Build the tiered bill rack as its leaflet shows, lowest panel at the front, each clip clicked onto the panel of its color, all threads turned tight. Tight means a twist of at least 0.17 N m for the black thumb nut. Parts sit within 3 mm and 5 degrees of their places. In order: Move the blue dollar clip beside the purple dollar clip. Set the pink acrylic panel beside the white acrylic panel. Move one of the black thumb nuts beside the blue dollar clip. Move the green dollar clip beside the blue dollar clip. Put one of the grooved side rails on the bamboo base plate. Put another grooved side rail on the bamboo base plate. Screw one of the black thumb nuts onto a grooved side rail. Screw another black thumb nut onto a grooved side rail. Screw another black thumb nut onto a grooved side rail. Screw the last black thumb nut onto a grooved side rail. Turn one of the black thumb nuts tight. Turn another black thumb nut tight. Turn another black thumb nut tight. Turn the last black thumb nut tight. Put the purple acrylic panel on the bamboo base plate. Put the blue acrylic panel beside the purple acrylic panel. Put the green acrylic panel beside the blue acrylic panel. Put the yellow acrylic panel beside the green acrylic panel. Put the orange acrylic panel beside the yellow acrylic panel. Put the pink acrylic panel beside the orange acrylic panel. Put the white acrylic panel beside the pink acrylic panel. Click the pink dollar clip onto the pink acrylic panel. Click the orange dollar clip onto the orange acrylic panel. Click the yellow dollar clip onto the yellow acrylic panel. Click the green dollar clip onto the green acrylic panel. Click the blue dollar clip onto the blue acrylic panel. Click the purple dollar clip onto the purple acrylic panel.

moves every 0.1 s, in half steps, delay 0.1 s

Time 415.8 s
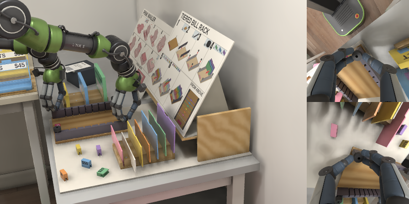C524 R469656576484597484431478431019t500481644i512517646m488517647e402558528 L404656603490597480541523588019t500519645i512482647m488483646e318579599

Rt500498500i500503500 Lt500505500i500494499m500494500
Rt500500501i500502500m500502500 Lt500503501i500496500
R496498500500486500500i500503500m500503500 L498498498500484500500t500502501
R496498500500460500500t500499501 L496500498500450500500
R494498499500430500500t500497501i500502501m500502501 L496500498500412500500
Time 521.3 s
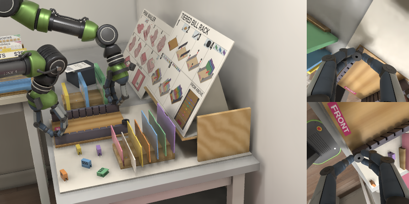C524 R416656554522597495596477484013t500484644i512515647m488514646e358579497 L459657610486597518562522425013t500516644i512486646m488485646e378561605

R500498504502640500500m500481492 L496496498500554500500
R501498504502636500500t500523489 L498496498498526500500
R502498502502626498500 Lt500482492i500515493m500515493
R502498500500608498500 L498496500500502500500t500480491i500517493m500517493
R500498500500570498500 Lt500477489i500519491m500519492
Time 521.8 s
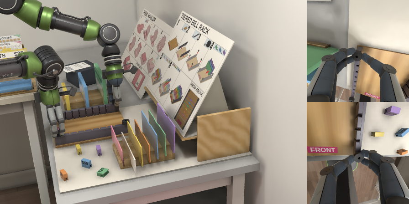C524 R417656554506597478528477407013t500485644i512515646m488514646e355579494 L458657610494598521528522407013t500516644i512486646m488486646e380559606

hold
hold
hold
hold
hold
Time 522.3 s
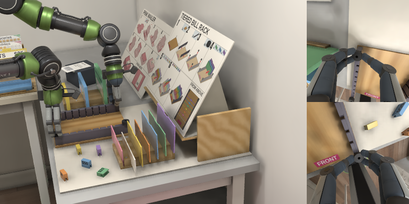C524 R417656555501597477507477403013t500485644i512515646m488514646e354579494 L458657610494598521528522407013t500516644i512486646m488486646e380559606

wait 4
R498498498500530500500 L498496500500524500500
R500498498500558500500 L496496500500550500500
R500498498500578500500 L494496501500576500500
R500498498500578498500 L494496501500588500500
R500498498500556498500 L494496501500588500500
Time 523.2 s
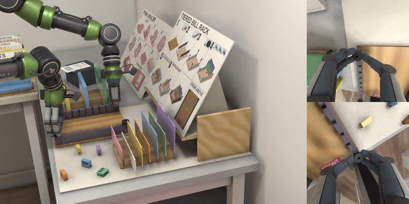C524 R417656555495597478481477404013t500485644i512514646m488514646e354579493 L458657610499598522506522403013t500516644i512487646m488486646e382557606

L494496501500578500500
L496496501500552500500
R498498498498504500500 L496496501502528500500
hold
Rt500522489i500480491m500480491
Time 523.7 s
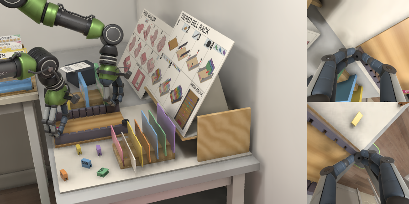C524 R417656555490597480459478411013t500485644i512514646m488514646e353579493 L458657610509598520460522411012t500516644i512486646m488487646e385554606

hold
hold
L498498502500502500500
hold
hold
hold
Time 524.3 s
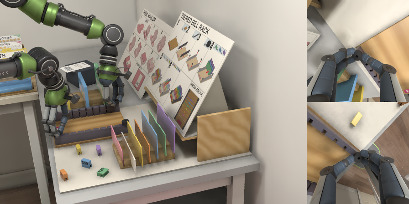C524 R417656555490597480459477412013t500484644i512514646m488514646e353579493 L458657610509598520459522411012t500516644i512485646m488488646e386554606

Rt500519492i500484493m500484493 Lt500482492i500517493m500513494
Rt500507498i500494498m500494498 Lt500493497i500507498m500505498
Rt500499500i500501500m500501500 Lt500501500i500499500m500499500
Rt500498500i500502500m500502500 Lt500502500i500498500m500498500
Rt500498500i500503500m500503500 L496498500t500502500i500497500m500496500
Rt500497500i500504500m500504500 Lt500503500i500496500m500495500
Rt500495500i500507500m500507500
Rt500494500m500505500 Lt500503500m500497500
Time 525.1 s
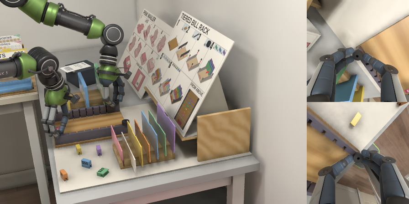C524 R417656554490597479458477412023t500479645i512518646m488519647e353579493 L458657610510598520459522412022t500521644i512481647m488483646e386554606

R498498500t500497500 Lt500501500i500497499m500496500
Lt500501501i500498500m500496501
R498498500500496500500t500501500 L496496500500496500500i500498500
R496498500500474500500 L498496500500474500500t500501501
R496498500500444500500 L500498500500444500500m500499500
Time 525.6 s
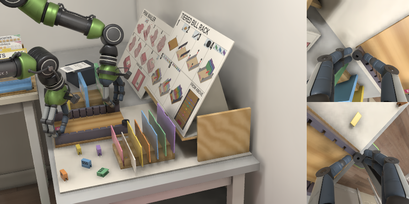C524 R417656554491597479462477410029t500476645i512522646m488522647e353579493 L458656610509598520462522410027t500523645i512478647m488479646e385554606

R496498500500416500500t500500501 L502498498500416500500m500499500
R494500499500398500500 L500498498500398500500
R494500501502390500500 L500498498500390500500
R494498501502386500500 L502498500500386498500
R494498499502384502500 L502498500500386498500
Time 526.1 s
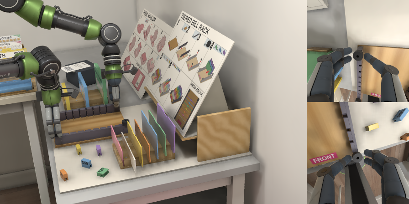C524 R416656554508597478532477408029t500476646i512523646m488522647e354579494 L458656610492597521532523408028t500523645i512478647m488478646e380558606

R494498497500386502500 L502498502500386498500
R494500497500394502500 L502498502500394500500
R496500498500406500500 L500498502500406500500
R498498500500436500500 L500498500500438500500
L498498498500468498500
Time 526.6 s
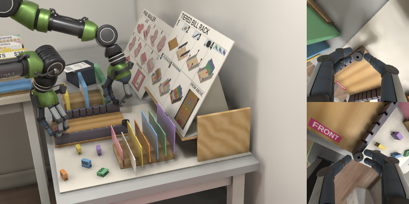C524 R416656554520597488584477451029t500476646i512523646m488522647e356579496 L459656611480597511584523451028t500523645i512478647m488478646e377561605

R498498500
hold
L498498500
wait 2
R500500500
hold
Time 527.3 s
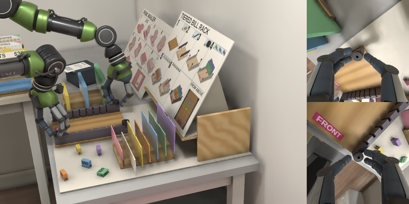C524 R416656554520597490588477458029t500476646i512523646m488522647e357579496 L459656610480597510588522458028t500523645i512478647m488478646e376562605

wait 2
R498500500t500506500i500496500m500495500 Lt500495500i500505500m500505500
hold
Rt500506500i500496500m500495500 Lt500495500i500505500
Rt500506500i500495500m500495500 Lt500501500i500505500m500505500
Rt500501499m500495500 Lt500501500i500505500m500505500
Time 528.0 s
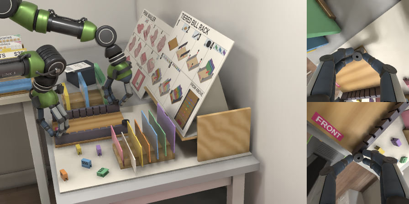C524 R416656554520597490588477458019t500482646i512518647m488516647e357579496 L459656610480597510588522458020t500520646i512484647m488483647e376562605

Ri500495500m500495500 Li500505500m500501500
Rt500503499i500499500m500499500 Li500505500m500499500
Rt500513496i500493497m500494497 Lt500496499i500503499m500503499
Rt500522491i500486494m500486494 Lt500486495i500509496m500512496
Rt500528486i500480491m500480491 Lt500478490i500516492m500518493
R500498500500508500500 L498498500500508500500t500482492i500514493m500515494
R500498500500524500500t500525488m500480491 L496498498500524500500t500482492i500515494m500515494
R500498500500540500500t500524488 L496498498500540500500t500481492i500516493m500517493
